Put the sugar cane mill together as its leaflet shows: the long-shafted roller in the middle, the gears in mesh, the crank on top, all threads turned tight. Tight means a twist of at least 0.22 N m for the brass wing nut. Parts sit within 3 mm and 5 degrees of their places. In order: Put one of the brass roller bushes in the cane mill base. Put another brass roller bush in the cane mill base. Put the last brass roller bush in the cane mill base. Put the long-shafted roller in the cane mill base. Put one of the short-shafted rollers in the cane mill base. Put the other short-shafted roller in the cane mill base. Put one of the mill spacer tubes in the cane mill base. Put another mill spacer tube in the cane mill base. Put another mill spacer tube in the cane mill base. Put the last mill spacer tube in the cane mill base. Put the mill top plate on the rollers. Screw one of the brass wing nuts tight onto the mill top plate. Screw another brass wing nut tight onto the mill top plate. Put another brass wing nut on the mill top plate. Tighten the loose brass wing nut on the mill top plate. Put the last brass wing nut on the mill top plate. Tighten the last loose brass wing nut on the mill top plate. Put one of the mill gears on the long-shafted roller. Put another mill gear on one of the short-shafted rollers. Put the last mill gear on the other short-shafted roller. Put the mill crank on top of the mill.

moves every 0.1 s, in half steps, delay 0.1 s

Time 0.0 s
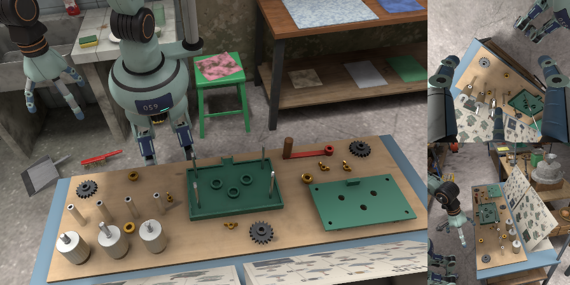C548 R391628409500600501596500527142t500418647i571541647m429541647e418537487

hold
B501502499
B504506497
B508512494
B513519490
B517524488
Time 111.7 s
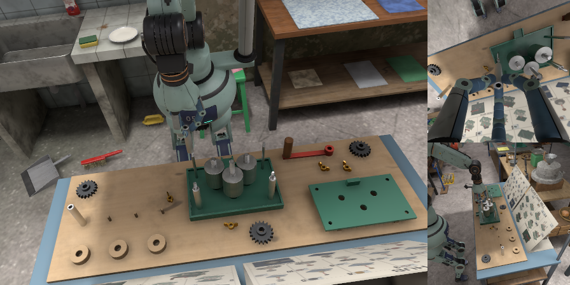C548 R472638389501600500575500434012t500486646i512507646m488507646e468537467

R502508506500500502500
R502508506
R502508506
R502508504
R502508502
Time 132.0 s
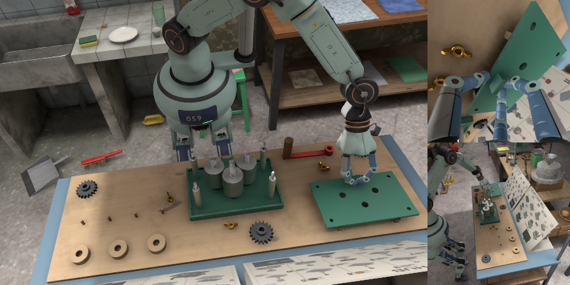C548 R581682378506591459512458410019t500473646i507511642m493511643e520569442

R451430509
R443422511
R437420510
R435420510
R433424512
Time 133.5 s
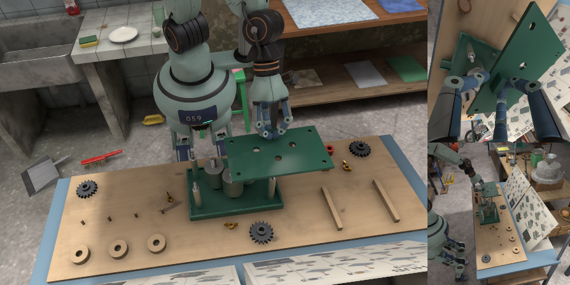C548 R519645388506591459512458410018t500473646i507511642m493510642e472536472

R411496517
R425500514
R439502511
R462504506
R478506503
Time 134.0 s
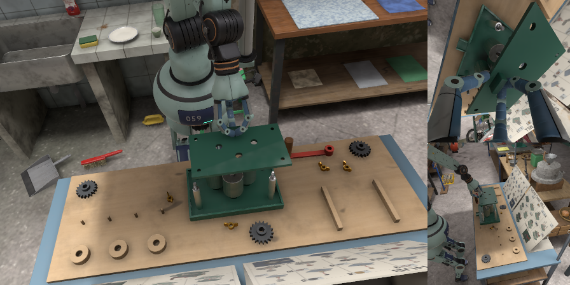C548 R499646392506591459512459410018t500473646i507511642m493510642e467534480

hold
hold
R500496500496500500500
R498496502
hold
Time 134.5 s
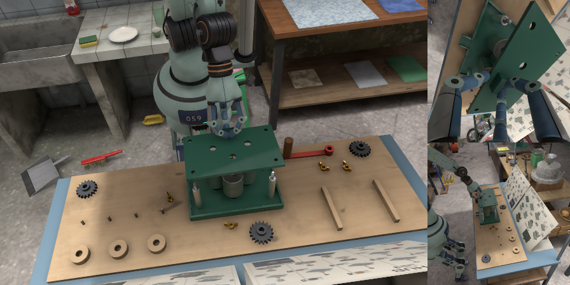C548 R497647392506591459512459410018t500473646i507511642m493510642e467534480

hold
hold
hold
R500496500496500500500
R500498500
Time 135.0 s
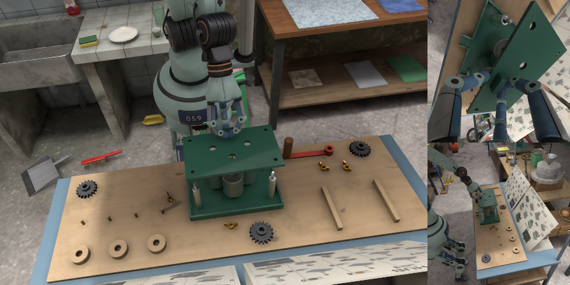C548 R497647392506591459512458410018t500473646i507511642m493510642e467534480

hold
hold
hold
R498498502
R496502504500500500500
R496504506
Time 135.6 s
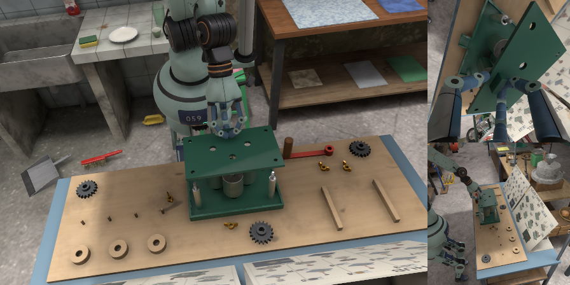C548 R497648392506591459512458410018t500473646i507511642m493510642e468534480

R498504506500500498500
R498504506
R498506504500502500500
R498506502
R500506502
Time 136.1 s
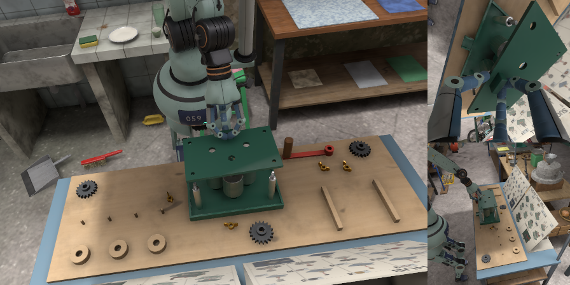C548 R497650393506592461511460409018t500473646i507511642m493510642e468535478

R500506502
R498506502
R498506500
R500506500
R500506500
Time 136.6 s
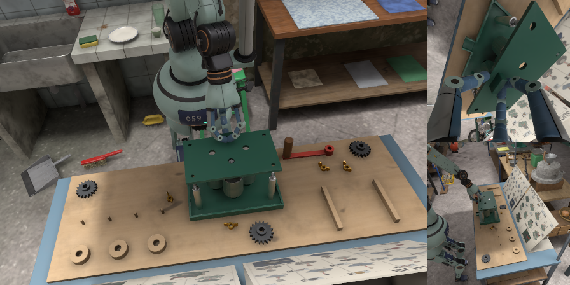C548 R497653393506592461511460409018t500473646i507511642m493510642e469535476

R498506502
R498506502
R500506500
R500508500
R498508502
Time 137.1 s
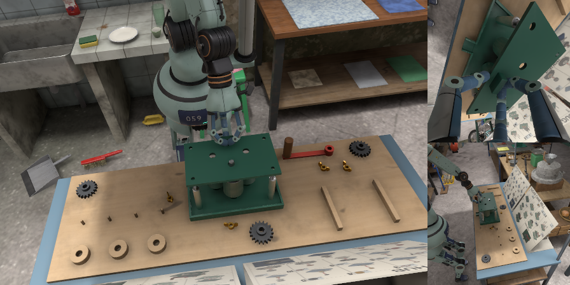C548 R497656393506592461511460409018t500473646i507511642m493510642e470536473

R498506502
R498504500
R500506500
R498506500
R498506500
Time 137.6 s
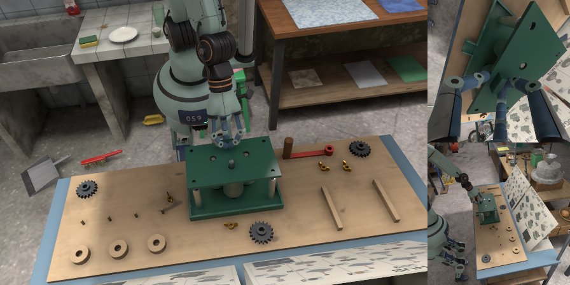C548 R497660394506592461511460409018t500473646i507511642m494510642e471536471

R498504500
R498506502
R498506500
R500506500
R500504500
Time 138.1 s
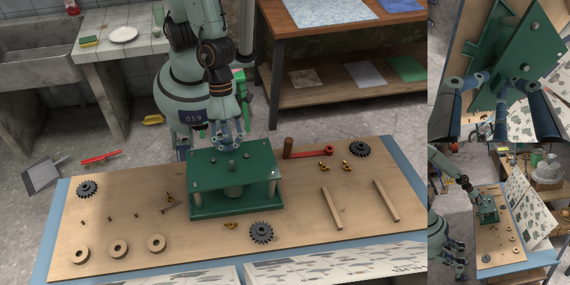C548 R497663393506592461511460409018t500473646i507511642m494510642e472537468

R498504502
R498506502
R498502500
R500496500
hold
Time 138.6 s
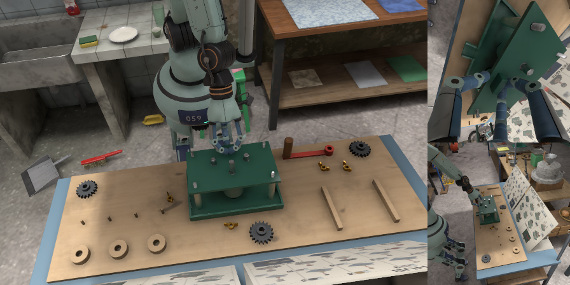C548 R497665394506592461511460409018t500474646i507511642m494511642e473537467

R498496498
hold
hold
hold
Ri486488489m515487488
R498498498500500500500t500516494i492491494m508491493
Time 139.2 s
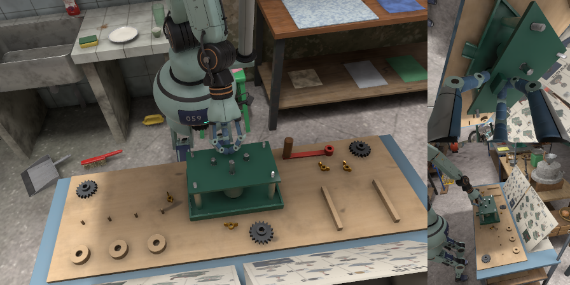C548 R497664394506592461511460409019t500474646i506511642m494511642e473537467

R498496498t500504499i507500501m493500501
Rt500494501i519507504m481507504
R498494498t500493501i521508504m479508504
Rt500493501i521507503m479507503
R498496500i510501501m489501501
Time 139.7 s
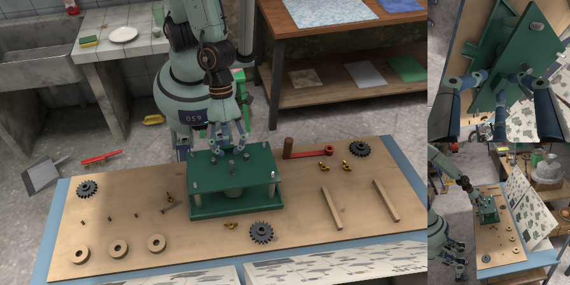C548 R497664393506592461511460409047t500468647i526518646m475518646e472537467

Rt500499500i504498500m496498500
R500496500i500498500
R500494500i499499500
R500480500m501500500
R500464498
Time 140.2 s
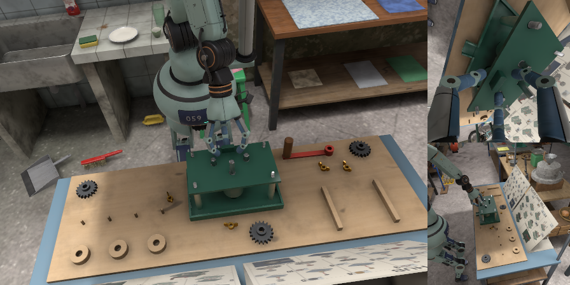C548 R496661393506592461511460409052t500466647i529517646m470517646e471536470

R498458498502504500500
R494460498502510500500
R490472495502516500500
R486484491504522500500
R473488484508542498500
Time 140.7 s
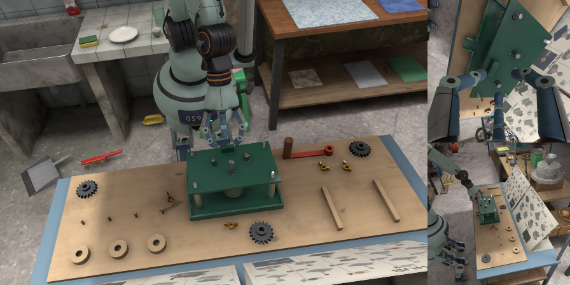C548 R494653392501593462500462407051t500467647i529517646m471517646e469535475

R459490478512562499500
R451494475514574497500
R449500473514578495500t500505500i496498500m504498500
R447504473512580493500
R449506473510576493500t500505500i496498500m504498500
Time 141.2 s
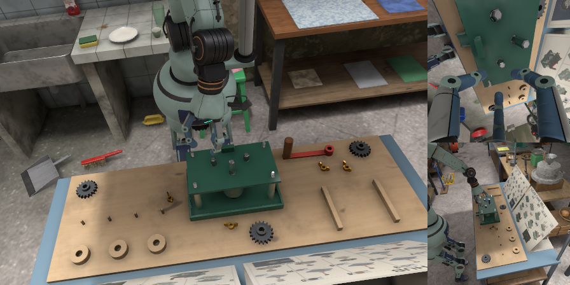C548 R481652386485597479439475425045t500470647i527516646m473516646e471537466

R447508473511576491500t500505500i496498500m504497500
R447510473509578488500i496498500m504497500
R447512475507578488500t500502499i497498499m503498499
R445516475505578488500t500508497i490494496m510495496
R445526473501578486500t500502499i498499499m502499499
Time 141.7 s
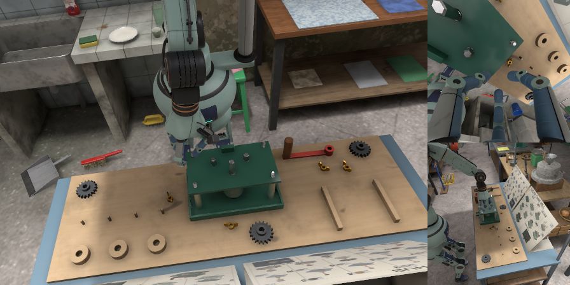C548 R466655380488599498402488485032t500476646i521512645m479512645e470542453

R447540475499574486500t500505499i494497498m506496498
R447562477499572488500t500496502i504502503m496502503
R455582479497564490500
R469592484496546494500i504502502
R480590491496528496500
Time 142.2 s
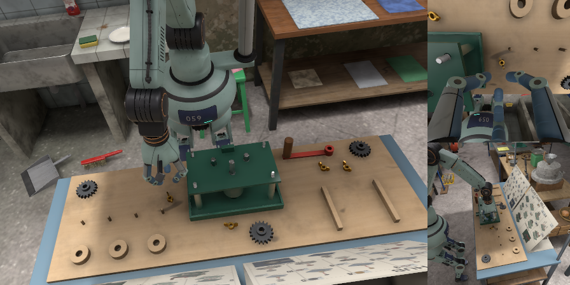C548 R454673374499600501411499545033t500475646i521512647m479512647e463551437

R490568495496514498500
R496544498498508500500
R498520500
hold
hold
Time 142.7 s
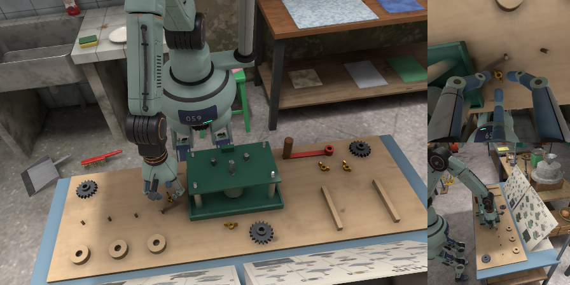C548 R453684374500600500414500552034t500475647i522513647m479512647e462556431

hold
hold
R500518502
R500538502500498500500
R500542502
R500534500
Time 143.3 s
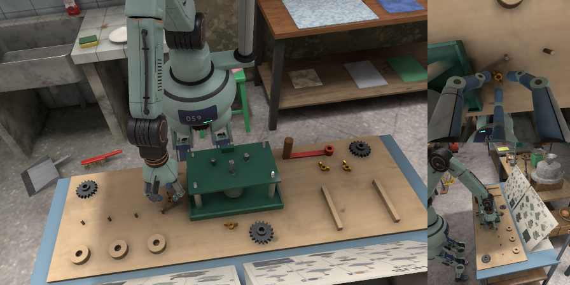C548 R453689374500600500414500551034t500475647i522513647m479512647e461559428

R500520502
hold
Rt500505500i496498500m504498500
hold
Rt500505500i496498500
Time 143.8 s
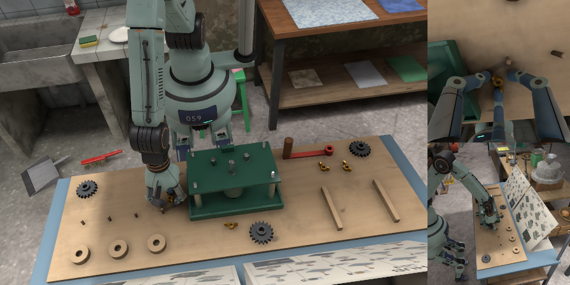C548 R453692374500600500414500551031t500477647i520512647m480512646e461560427

Rt500505500i496497500m504498500
Rt500505500i496497500m504498500
Rt500505500i496497500m504498500
Rt500505500i496498500m504498500
Rt500505500i496498500m504498500
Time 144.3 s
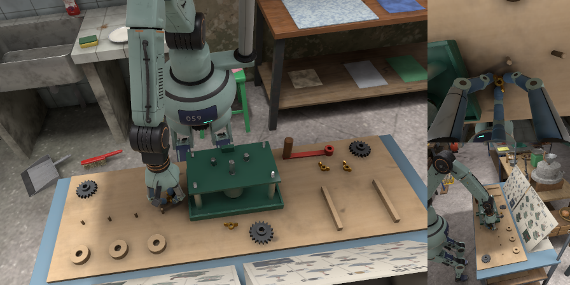C548 R453692374500600500414500551018t500484647i515509647m485509646e461560427

Rt500501500i499500500m504497500
Rm505497500
Rt500499499i500500499
Rt500503499i497499499m502499499
Rt500507497i492496496m505498497
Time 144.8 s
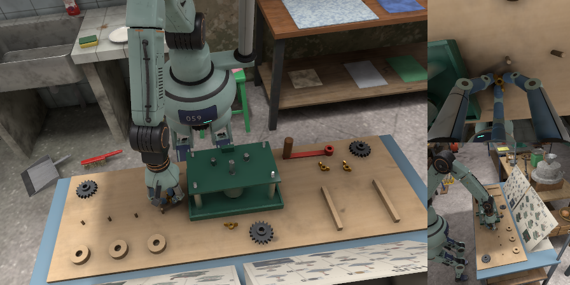C548 R453692375500600500414500551016t500484647i516508647m488507647e461560427

Rt500510496i488494494m508495495
R500504498t500510496i487492493m511494494
hold
Rt500508496
Rm511494494
